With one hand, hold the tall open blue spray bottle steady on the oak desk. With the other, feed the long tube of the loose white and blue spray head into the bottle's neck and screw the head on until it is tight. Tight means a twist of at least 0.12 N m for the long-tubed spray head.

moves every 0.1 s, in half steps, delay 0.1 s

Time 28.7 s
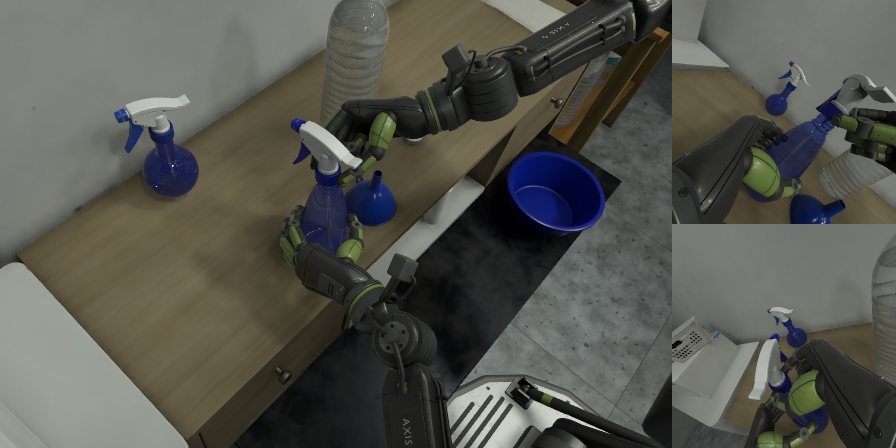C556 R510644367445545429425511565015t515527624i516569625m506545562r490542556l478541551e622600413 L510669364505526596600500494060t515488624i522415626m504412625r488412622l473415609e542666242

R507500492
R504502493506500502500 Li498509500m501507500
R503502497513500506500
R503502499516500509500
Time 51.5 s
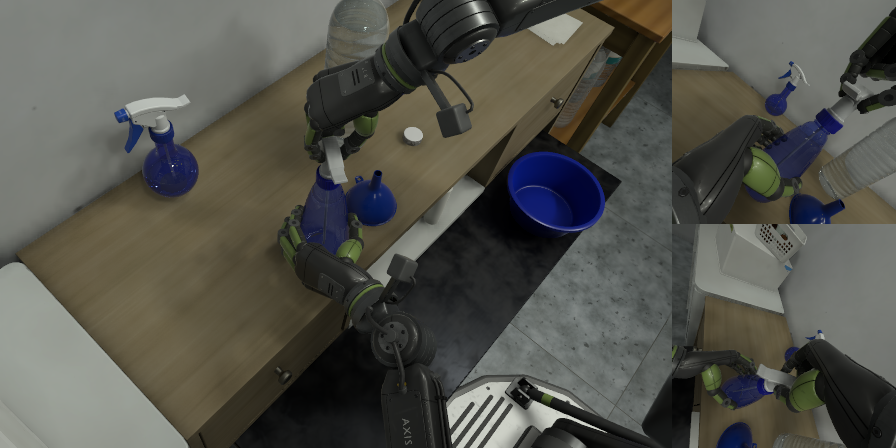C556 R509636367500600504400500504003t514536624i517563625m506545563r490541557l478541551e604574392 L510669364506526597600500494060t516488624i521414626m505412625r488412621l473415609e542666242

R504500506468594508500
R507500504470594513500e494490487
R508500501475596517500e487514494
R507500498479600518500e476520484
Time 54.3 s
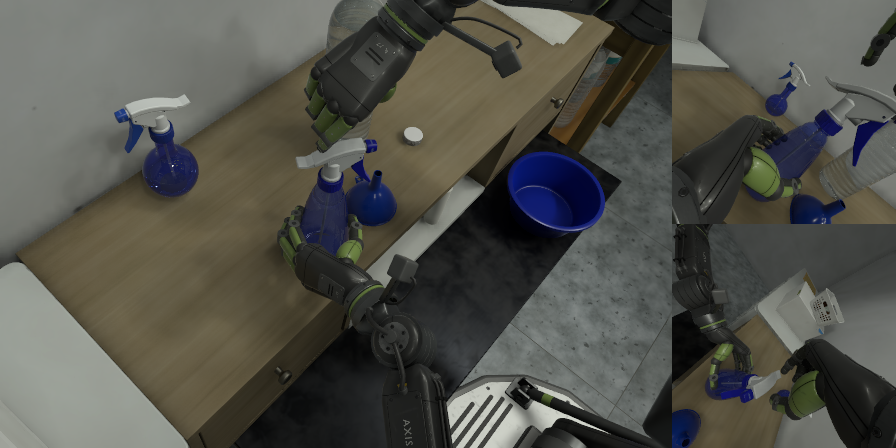C556 R510626367475595517444500417020t515522624i515571626m507543574r490540566l479539559e604595399 L510669364505526596600500494060t515489624i521415626m505412625r488411622l473415609e543666242

R503502503503414505500e457504452
R501498503501426503500e449478437
R503494503502452501500
hold
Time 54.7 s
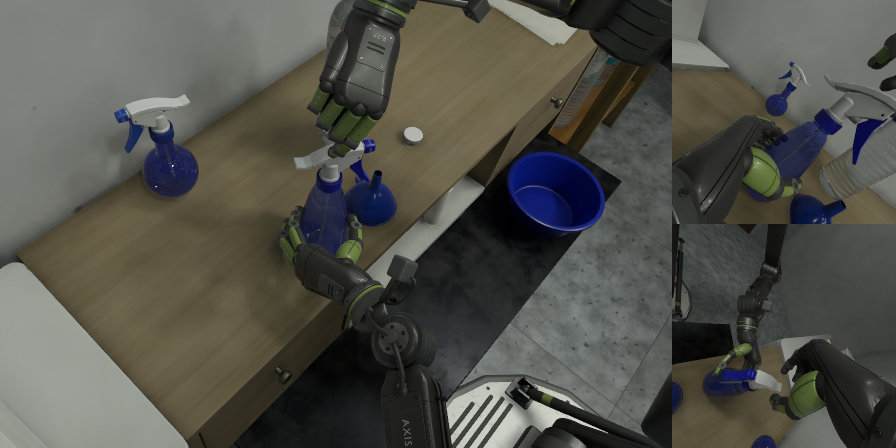C556 R510626367466594499502500400020t515522624i515571626m507543574r490540566l479539559e594595388 L509670364505526596600500495060t516488625i521415626m504412626r488411622l473415609e542666242

hold
R503500503500500500500
hold
hold
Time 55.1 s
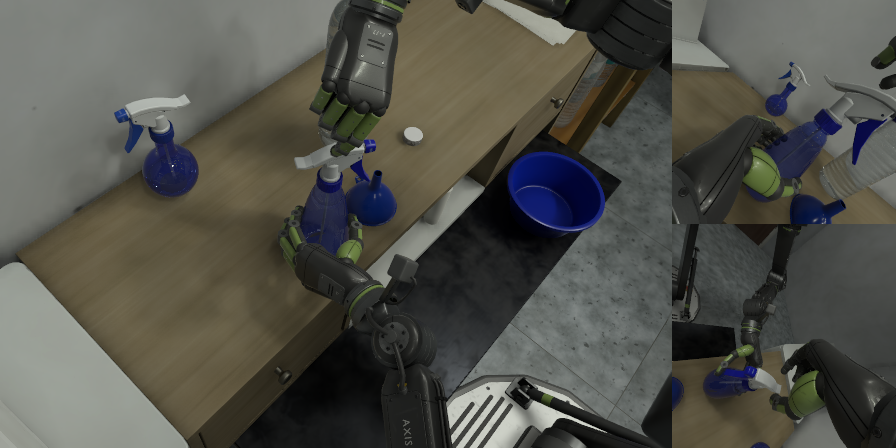C556 R510626367467594498503500400020t515522624i515571626m507543574r490540566l479539559e594595387 L510669364505526596600500495060t516488625i521415626m504412626r488411622l473415609e543666242

R501516503500486500500e485492476
R502532507501474498500t500504500i500496500e466492444
R503540505501478498500t501509498i501490498r500500499
R503540499t500504500i500494500r500500501
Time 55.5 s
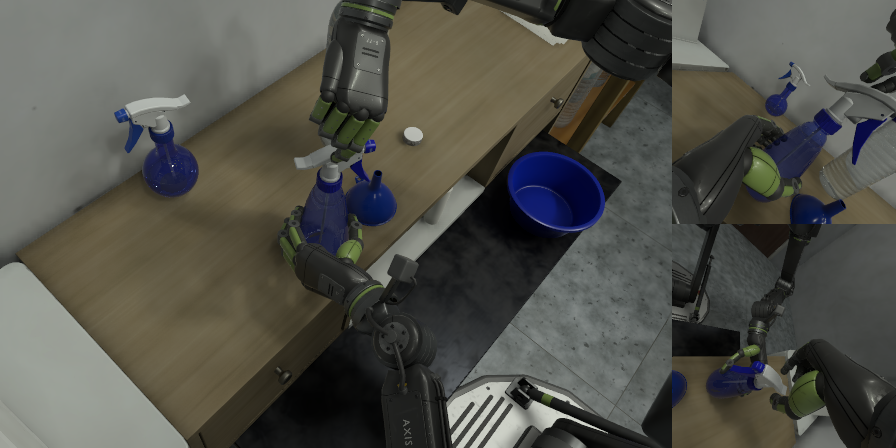C556 R510631367468595495515500401017t515524624i515569626m507543574r490540566l479539559e590594382 L510669364505526596600500495060t516488625i521415626m504412626r488411622l473415609e543666242

R504526501t500503500i500499500
R505508504t500501501i500502500r500500501
Rt500503501
Rt500504500
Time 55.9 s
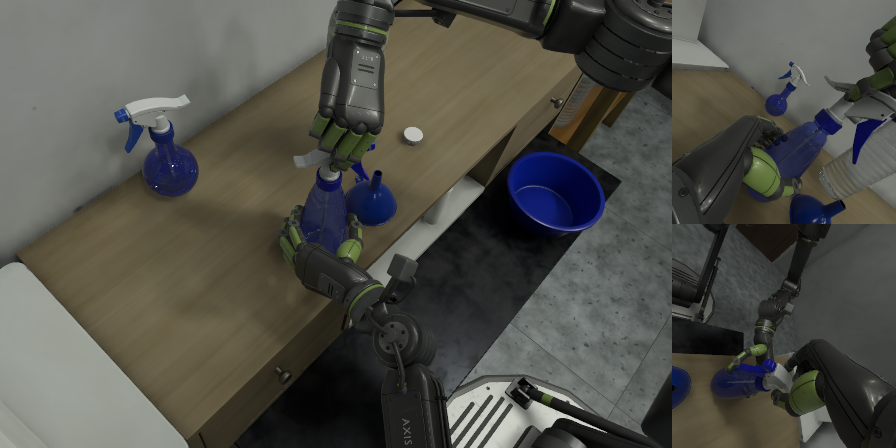C556 R510636368468595494517500401011t515529625i515568625m507544574r490540566l479539559e589597380 L510669364505526596600500495060t516488625i521414626m504412626r488411622l473415609e542666242

Rt500505500
Rt500505500i500501500
Rt500505500
Rt500505500
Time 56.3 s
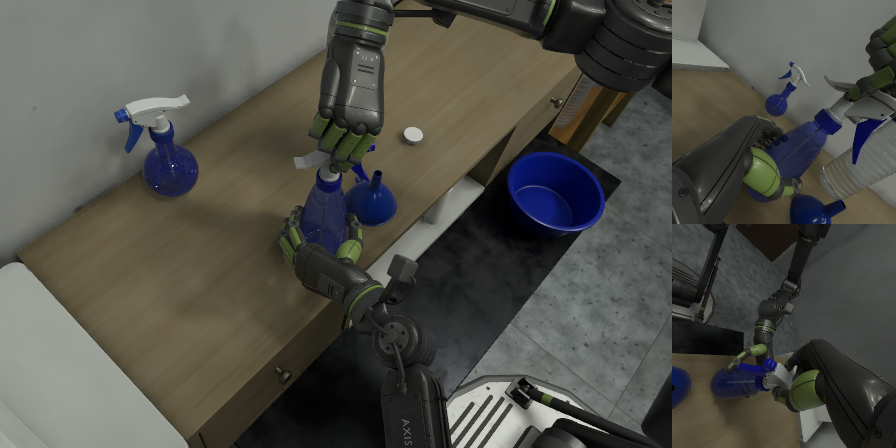C556 R510636368468595494517500401007t515534625i515569625m507544574r490540566l479539559e589597380 L510669364505526596600500495060t516488625i521414626m504412626r488411622l473415609e543666242

Rt500505500
Rt500507498i500493499r500500499
Rt501516493i502482495m500500497r500500497l500501498
R503498499499502502500t502518492i503479494l501500497 Lt498481498m500507499r499504500
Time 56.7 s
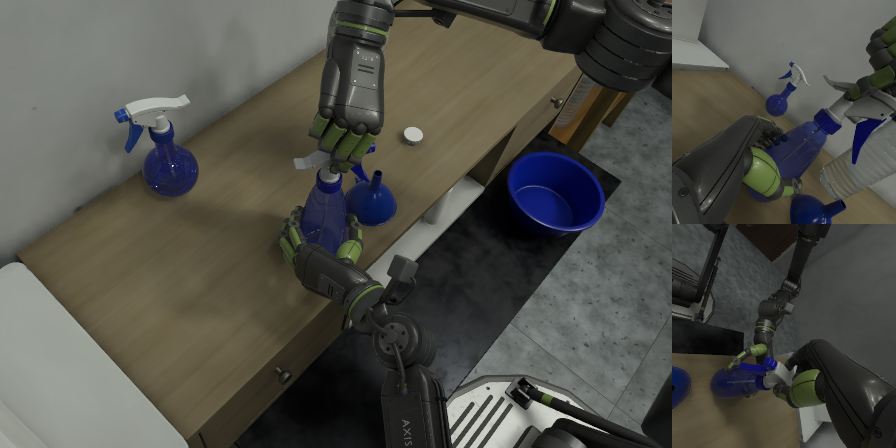C556 R510636368468595494517500401003t515538625i515569625m507544574r490540566l479539559e589597380 L510670364505526596600500495060t516488625i521414626m504412626r488411622l473415609e543666242

R503498499501516503500t502520491i503479493m500500497r500500497l501501497
R504496499501530503500t502520492m500500497r500500497l501501498
R507496498499548502500t503522490i503478492m500500497r500500497l500500498
R506496496499566502500t502523490i503477492m500500497r500500497l500500498e558496572
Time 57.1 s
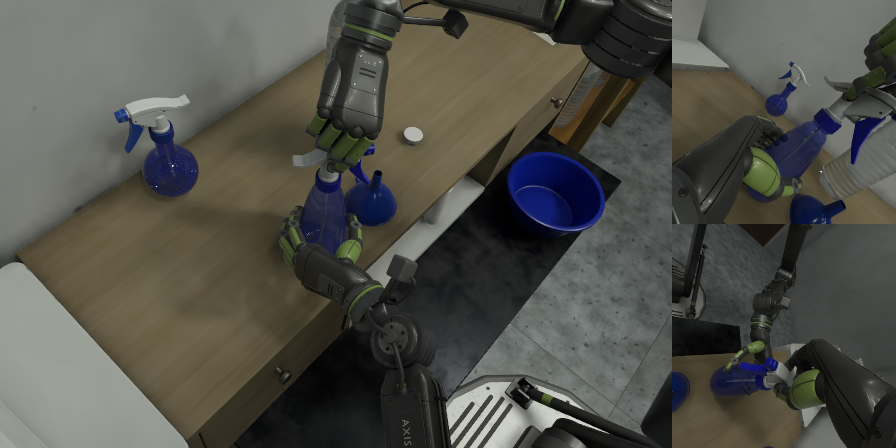C556 R509636368467594502496501400001t515538624i516566625m507544569r490540562l479540555e596599392 L510669364505526596600500494060t516488625i521414626m504412626r487412622l473415609e542666242

R504496493497566501500t503525489i504476491m500500497r500500497l500500498
R502496494498554499500t503528487i504472489m500500497l500501498
R501496496499542497500t504530485i505471488m500500497r500501497l500501498
R501498498499536497500t503531484i499470486m500500497l500501498
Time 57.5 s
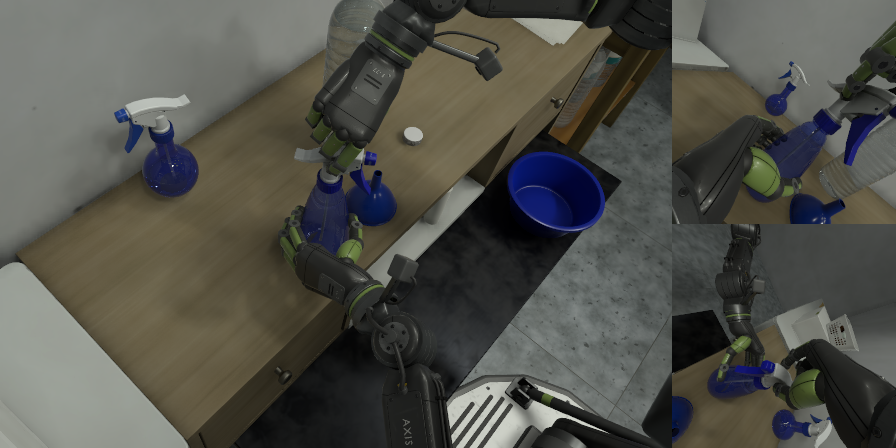C556 R510636367470594513459500409000t517538624i527564625m507544566r491540559l479541553e603597399 L510669364505526596600500494060t515489625i521415626m504412626r487412622l473415609e543666242

R502498501497532497500t506535481i495470486m500501498e507476504
R502494501497530497500i504470487r499501499l500501499 Lt496481497i500510500r501504500
R502494501497530495500
R500494500497530495500
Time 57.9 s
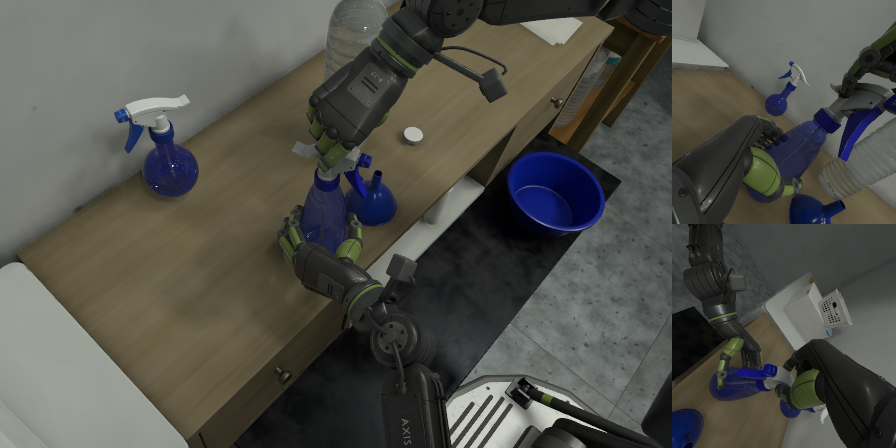C556 R510636367478596518436500423001t512539624i517565624m507545563r490542557l478542551e605591401 L510669364506526596600500494060t516488625i521414626m504412626r487412622l473415609e542666242

R501496498497530497500t510534482i504469486r500502499
R500496500497530497500
R501496503497530497500
R500496500496530494500e497472489
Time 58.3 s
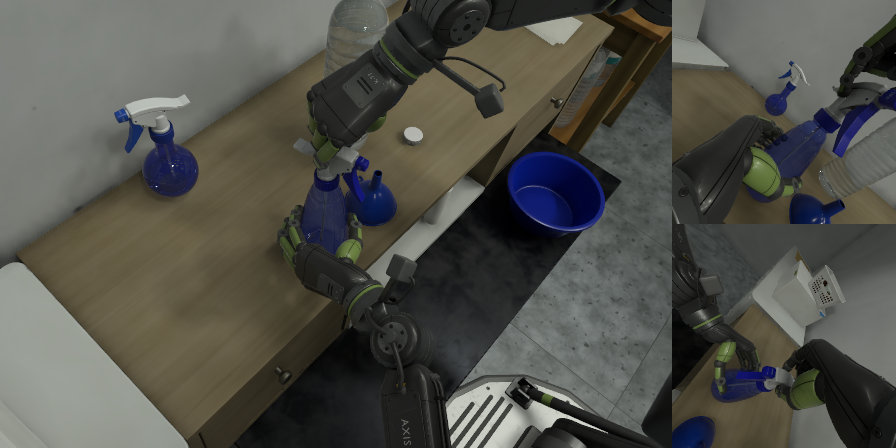C556 R509636367484597519421499438001t512539624i517565624m507545563r490543556l478542551e606587400 L510669364506526596600500494060t516488625i521414626m504412626r488411622l473415609e542666242

R500496500493530496500
R501496503495530496500t512535481 Lt495482497
R501496503497524497500
R502496501
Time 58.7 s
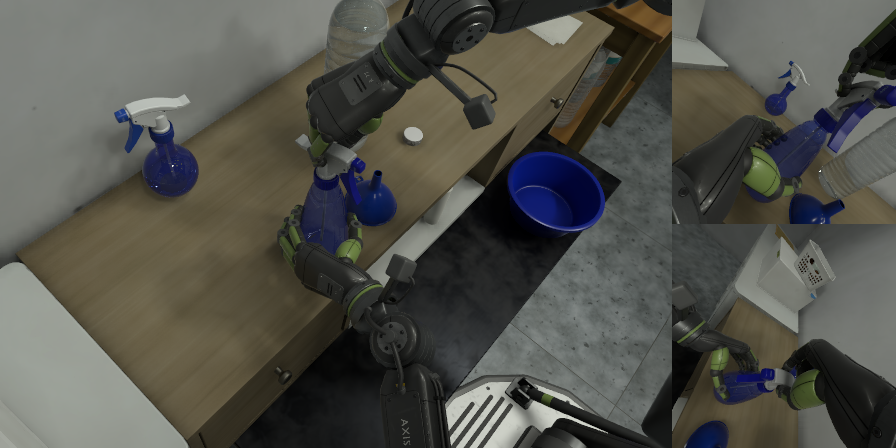C556 R509636367491598517411500455001t511539624i517565624m507545563r490543556l478542551e605583398 L510669364506526596600500494060t516488624i521414626m504412626r488411622l473415609e542666242

Rt514534482
hold
Rt514533483i504471487
R504496501502492501500t507517494i501486496
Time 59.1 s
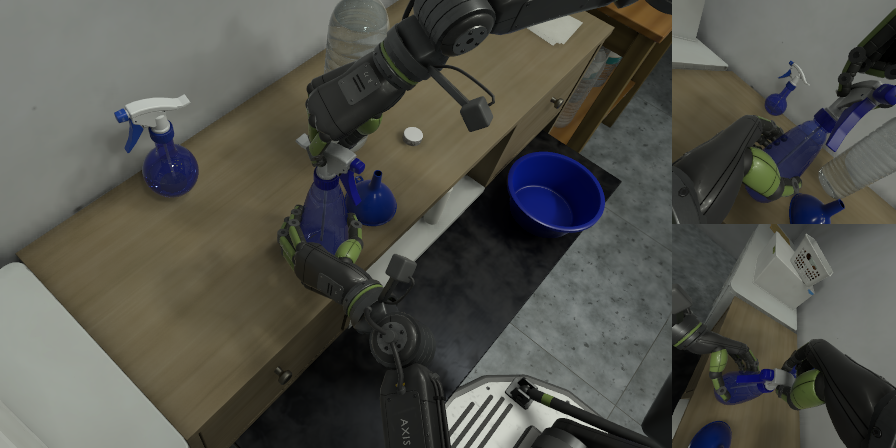C556 R509636367491598517410500456001t511539624i517564624m507545563r490543556l478542551e605583398 L510669364506526596600500494060t516488624i521414626m504412626r488411622l473415609e542666242

R504496499506478502500t500500499i501500500 Lt494483497
R504496499509468505500t500498500i501502500
R504496499508464507500i500501500
R504484501505472504500i500501500
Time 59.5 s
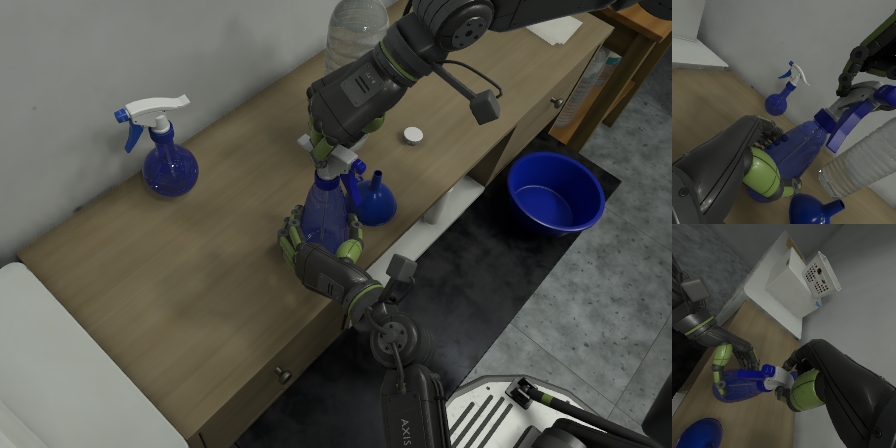C556 R510636367484597519422500438005t511535624i517567625m507545563r490543556l478542551e606587400 L510669364506526596600500494060t515488624i521414626m504412625r488411622l473415609e542666242

R502466501t500496499i501504500m500500501
R505444497502498501500t502477499i500518500m500499505r500500503l500500503e503468492
R511424497t503474499i498520500m500500506r500498506l501498505
R518420497500500500500t503484500i498510500m500500506r500496505l501497504 Lt498481498i500508499
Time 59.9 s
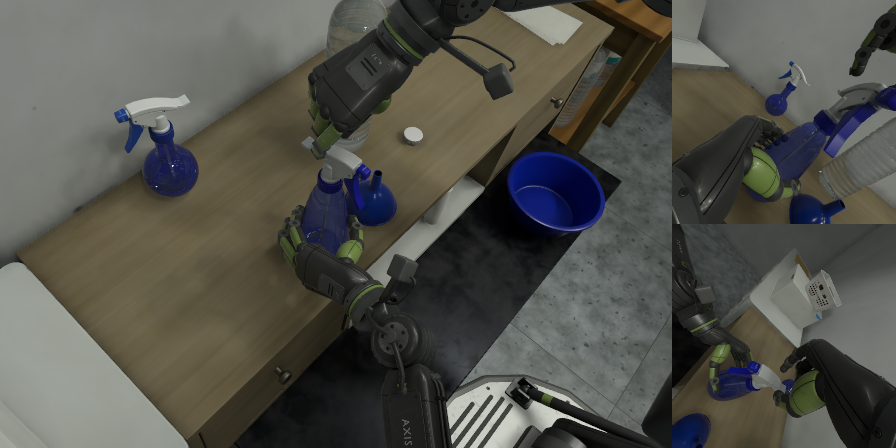C556 R510627367482596520425500433023t512523624i517578625m507544566r490543558l478542553e606585399 L510669364506526597600500494060t514489624i521415626m505413625r488411622l473415609e542666242

R521428499t502496500i499498500m500500506r500498505l501498504
R517450499t501502501i499494500r500501503l500500503
R511478499m500499503r500501503l500500503
Rr500500502
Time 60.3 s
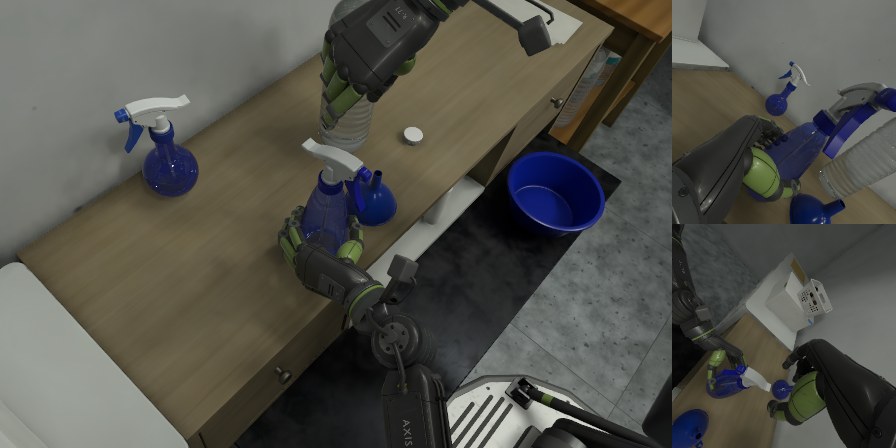C556 R513615367482596520425500433034t515513624i515581625m507544573r490541564l479540558e608578399 L510669364505526596600500494060t514489624i522415625m505413625r488411622l473415609e542666242

Ri500499500
Rr500499501 L502498501500500500500t500480498i499508500r500503500
hold
hold
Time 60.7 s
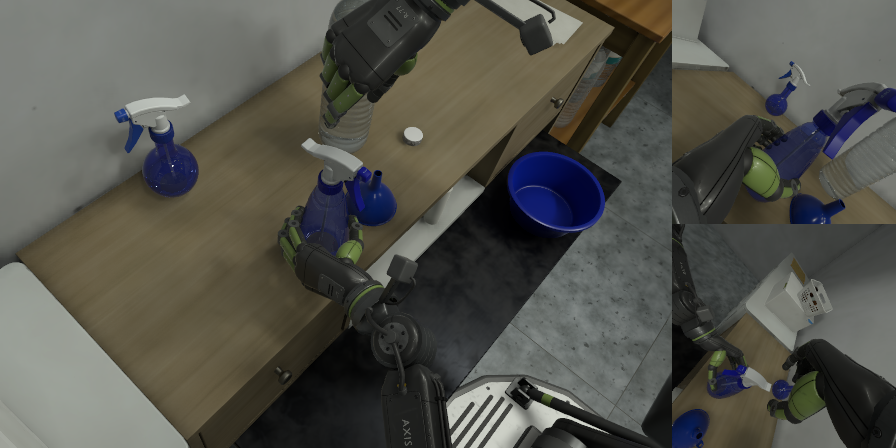C556 R513615367483596520425500433032t515514624i515579625m507543574r490540566l479539559e608578399 L510669364506526597600500494060t514489624i521415625m505412625r488411622l473415609e542666242

hold
hold
Lt500489499i500505500m500504499r500502500
Lt500499500i500501500m500501500r500501500
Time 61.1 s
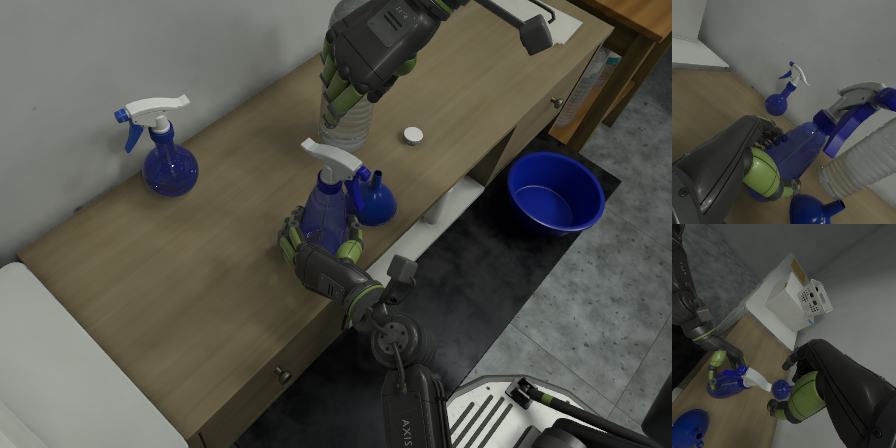C556 R513615366483596520425500433032t515514624i515579625m507543574r490540566l479539559e608578399 L510669364506526597600500494060t514489624i521415625m505412625r488411622l473415609e542666242

Lt500502500i500498500m500498500r500498500l500498500
Lt500503500i500496500m500496500r500496500l500496500
Lt500510500i500491500m500491500r500490500l500494499
Lt500522498i500481498m500482500r500485500l500487495
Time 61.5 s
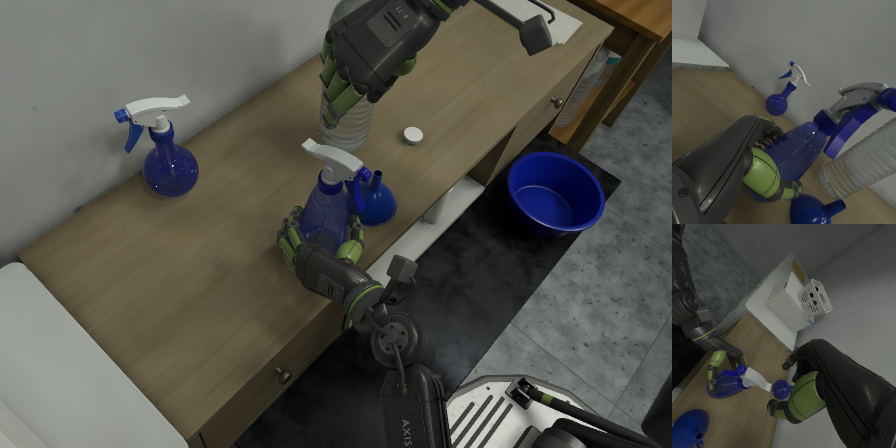C556 R513615366483596520425500433032t515514624i515579625m507543574r490540566l479539559e608578399 L510670364505526596600500494067t515492624i521411625m505409625r488408622l473411609e542666242

Li500484499m500486500l500488495
Lt501511499r500493500
Ll499494497
Lr500499500
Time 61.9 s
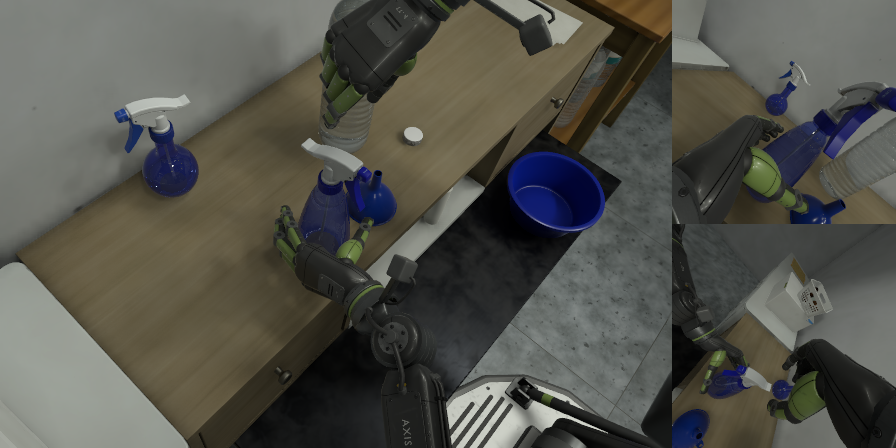C556 R513615366483596520425500433032t515514624i515579625m507543574r490540566l479539559e608578399 L510670364505526596600500494096t515513623i522394624m505394625r487394622l473399604e542666242

Lm499500500
hold
hold
hold
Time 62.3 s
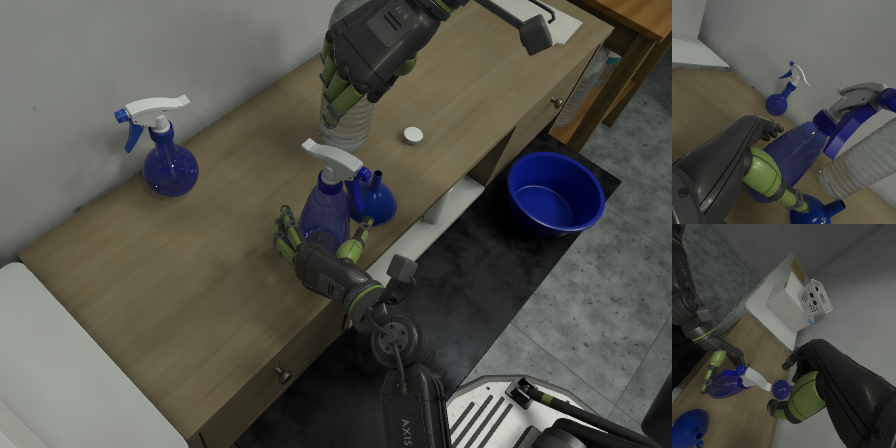C556 R513615366483596520425500433032t515514624i515579625m507543574r490540566l479539559e608578399 L510670364505526596600500494096t515513623i522394624m504394625r487393622l472396602e542666242

hold
hold
R510496501 L503496492
R527494507 L500492475499500502500
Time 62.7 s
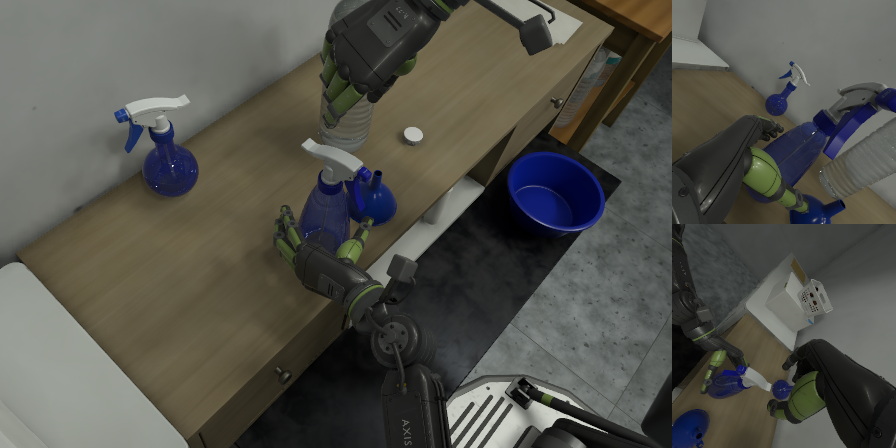C556 R514615367483597520425500433032t515514624i515579625m507543574r490540566l479539559e609578399 L510669363505526596600500494096t515513623i522394624m504394625r487393622l472396602e542666241

R547492511 L500486456
R562492516 L499478441
R570490517 L498470428
R572490517 L495460418e487442418
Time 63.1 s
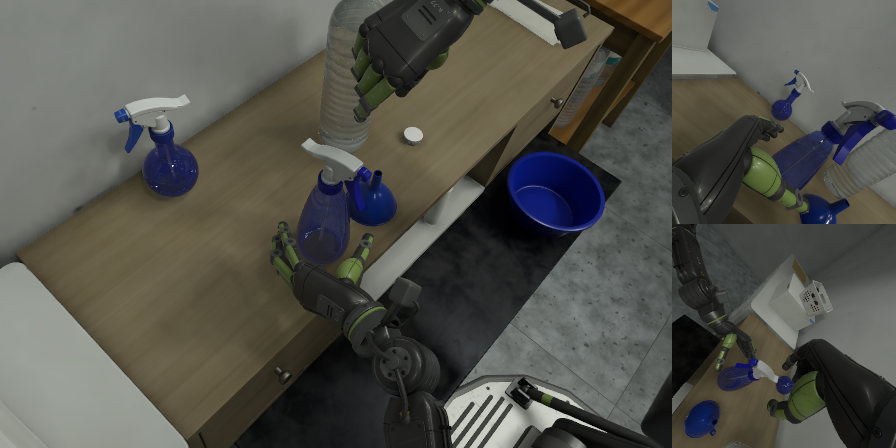C556 R525613370482596520425500433032t515514624i515579625m507543574r490540566l479539559e619577406 L509665351505526596600500495096t515513623i522394624m504394625r487393622l472396602e542661229

R565492515 L497454421
R554494514e548492520 L499458434
R539494511 L500470456
R520496504 L500486481
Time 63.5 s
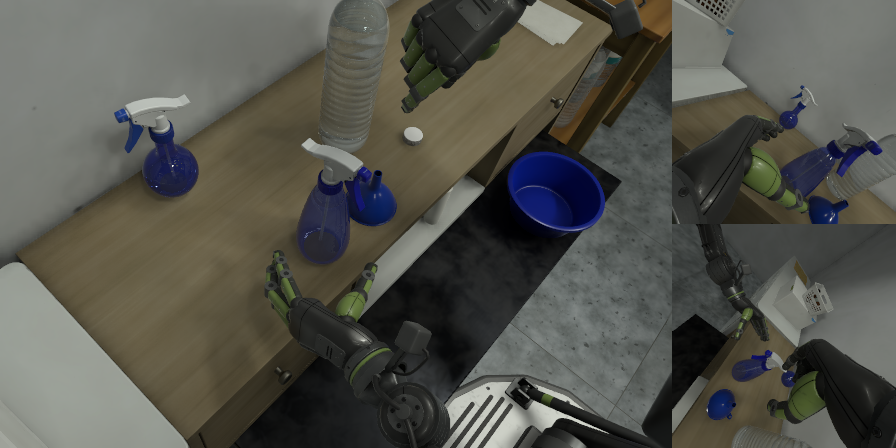C556 R537612373482596520425500433032t515514624i515579625m507543574r490540566l479539559e629576411 L508657337505526596600501495096t515513623i522394624m504394625r487393622l472396602e541648214

L501496496
hold
R502498501
hold
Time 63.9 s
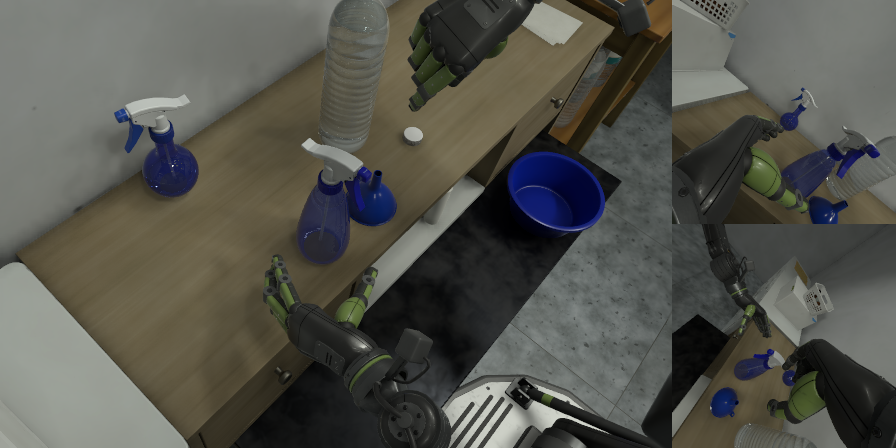C556 R537612373482596520425500433032t515514624i515579625m507543574r490540566l479539559e630576412 L508657336505526596600500494096t515513623i522394624m504394625r487393622l472396602e541648214

hold
L503498499
hold
hold
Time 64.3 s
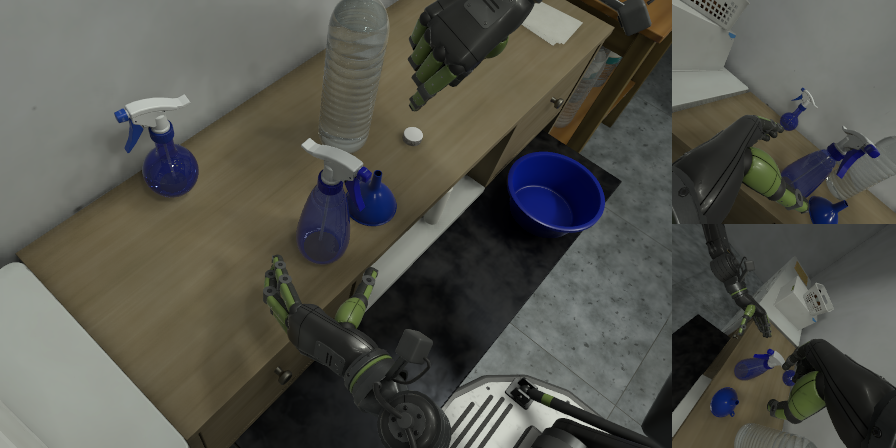C556 R537612373483596520425500433032t515514624i515579625m507543574r490540566l479539559e630576412 L508657336505526596600500494096t515513623i522394624m504394625r487393622l472396602e541648214

hold
hold
hold
hold
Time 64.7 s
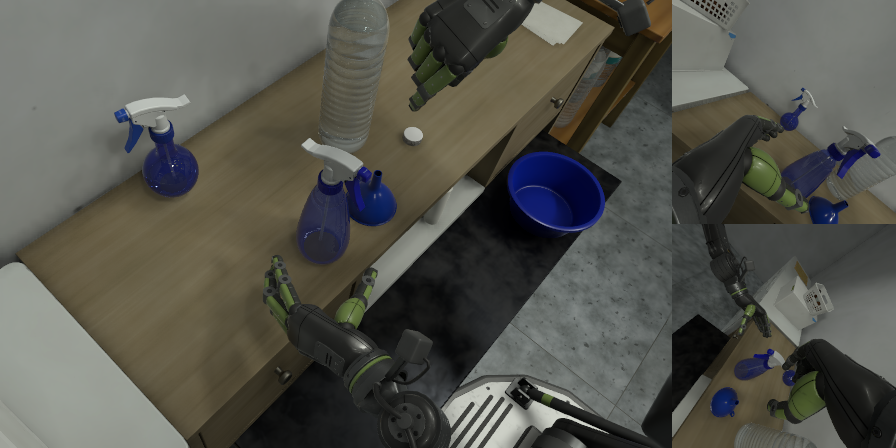C556 R537612373483597520425500433032t515514624i515579625m507543574r490540566l479539559e630576412 L508657336505526596600500495096t515513623i522394624m504394625r487393622l472396602e541648214

hold
hold
hold
hold
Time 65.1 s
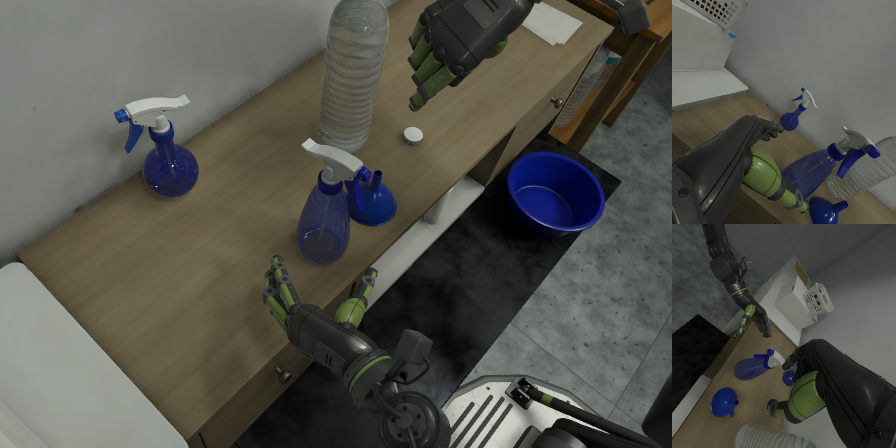C556 R537612373483596520425500433032t515514624i515579625m507543574r490540566l479539559e630576412 L508657336505526596600500495096t515513623i522394624m504394625r487393622l472396602e541648214

hold
hold
hold
hold
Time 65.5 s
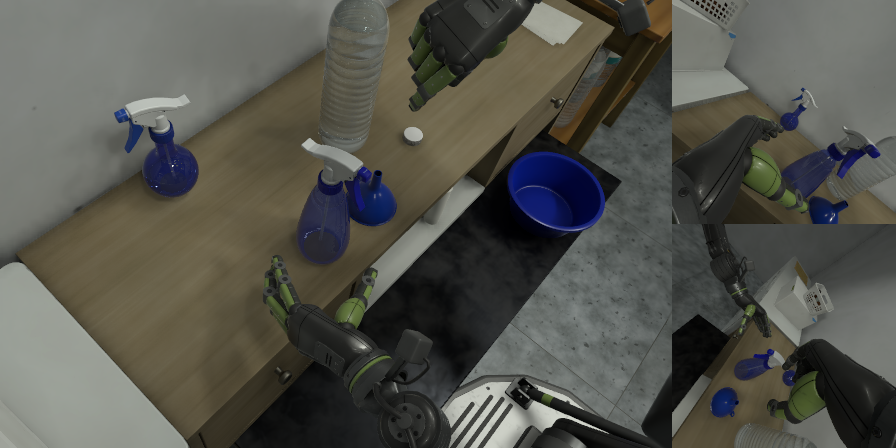C556 R537612373483596520425500433032t515514624i515579625m507543574r490540566l479539559e630576412 L508657336505526596600500495096t515513623i522394624m504394625r487393622l472396602e541648214

hold
hold
hold
hold
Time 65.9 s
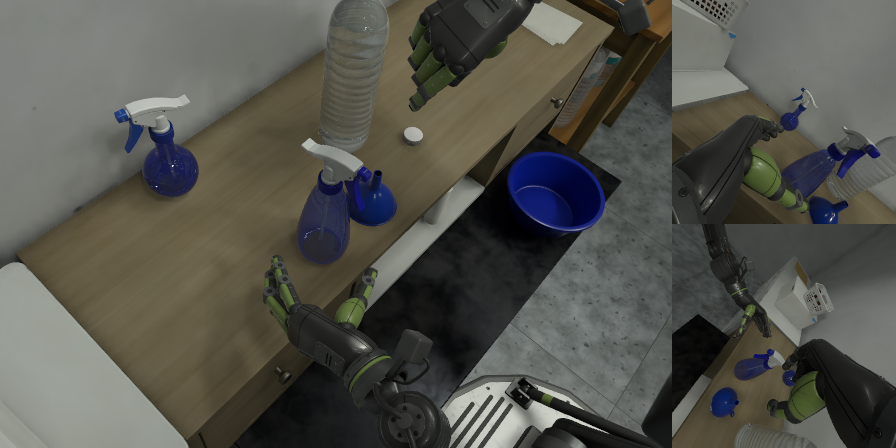C556 R537612373483596520425500433032t515514624i515579625m507543574r490540566l479539559e630576412 L508657336505526596600500495096t515513623i522394624m504394625r487393622l472396602e541648214

hold
hold
hold
hold
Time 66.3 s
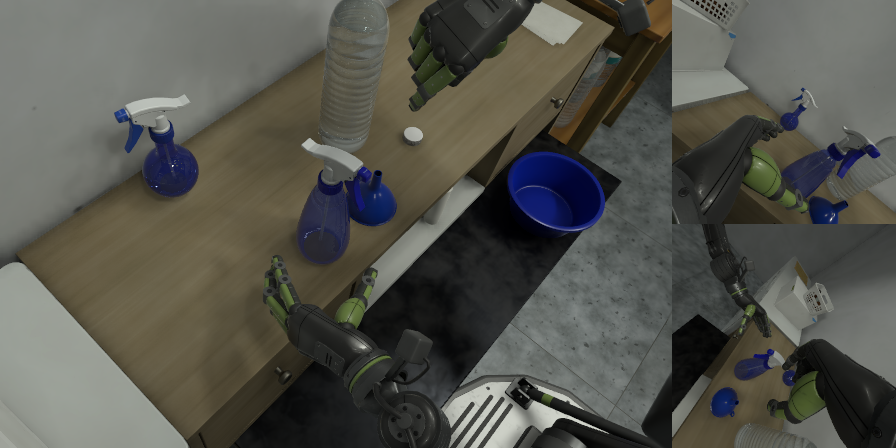C556 R537612373483596520425500433032t515514624i515579625m507543574r490540566l479539559e630576412 L508657336505526596600500495096t515513623i522394624m504394625r487393622l472396602e541648214

done
